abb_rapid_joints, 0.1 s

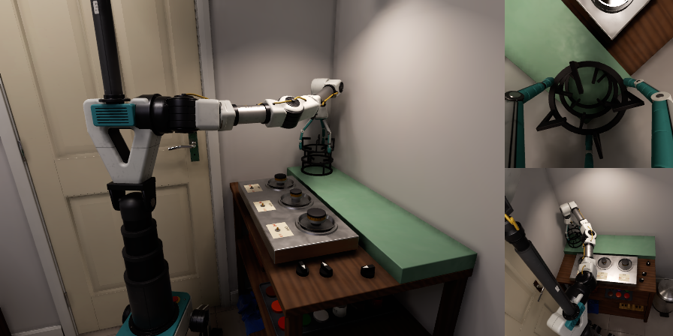R joints 80 63 -46 38 -120 104 114, 553 -688 975, 0 1 -100, 82 57 1, 153, tips 0 -83 199, 71 42 200, -72 42 200. Torso joints 330. Base. Camera -843 -543 1335, 94 13 -32, 12 -99 -3
MoveAbsJ [80.4,63.0,-45.8,37.8,-120.2,104.4,113.9], vmax, fine, tool0;
g_MoveTo 153.0;
Set_thumb [0.0,-83.3,199.4];
Set_index [70.6,41.8,199.5];
Set_middle [-72.1,41.9,199.8];
Set_torso [329.5];
Set_base [0.0,0.0,0.0];

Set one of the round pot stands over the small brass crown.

MoveAbsJ [81.3,62.9,-45.9,37.9,-120.6,105.1,114.0], vmax, fine, tool0;
g_MoveTo 137.4;
Set_thumb [0.0,-58.2,202.5];
Set_index [37.3,21.6,201.5];
Set_middle [-39.5,22.8,202.7];
Set_base [0.1,0.1,0.0];
